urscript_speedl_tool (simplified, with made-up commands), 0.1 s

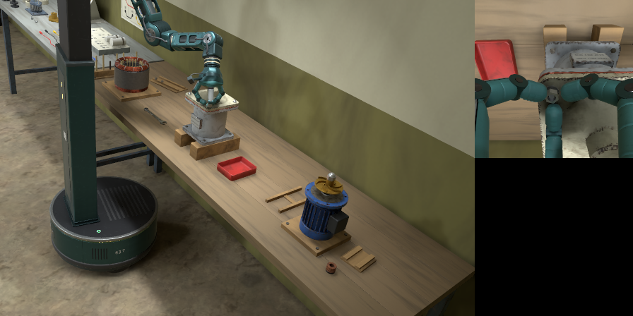R -12 759 1654, 0 100 1, -13 -1 99, 18, tips 0 -17 136, 15 9 136, -15 9 136. Base. Camera 986, 7 51 86, 99 -13 0

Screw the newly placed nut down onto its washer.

speedl(in_tool([0.000, 0.000, 0.000, 0.03, 0.02, 0.43]), a=5)
rq_move(223)
set_thumb([0.000, 0.000, 0.000])
set_index([0.000, 0.000, 0.000])
set_middle([0.000, 0.000, 0.000])
set_base([0.000, 0.000, 0.00])
